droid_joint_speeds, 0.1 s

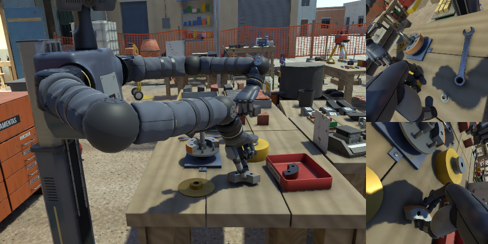R joints 85 48 -95 105 84 -50 -37, 546 -139 29, 34 -18 -93, 6 98 -17, 19, tips 15 28 124, 24 63 125, 7 62 125, -10 40 63, -21 39 57. L joints 87 38 -86 65 124 -96 -97, 556 215 85, 0 0 -100, 58 81 0, 15, tips 17 -26 106, 17 -68 107, 6 -44 74, -10 -41 66, -21 -38 59. Torso joints 642. Base. Camera 509 -911 415, -16 94 -29, 99 15 -5

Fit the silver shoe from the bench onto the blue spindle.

[0.32, -0.02, 0.10, 0.30, -0.35, -0.34, 1.21, 0.95, 0.003, 0.011, -0.001, 0.003, -0.018, 0.001, 0.000, 0.000, 0.000, 0.000, 0.000, 0.000, 0.000, 0.000, 0.000, 0.00, -0.01, 0.00, -0.02, 0.00, 0.00, -0.01, 0.84, 0.000, 0.000, 0.000, 0.000, 0.000, 0.000, 0.000, 0.000, 0.000, 0.000, 0.000, 0.000, 0.000, 0.000, 0.000, 0.001, 0.000, 0.000, 0.00]
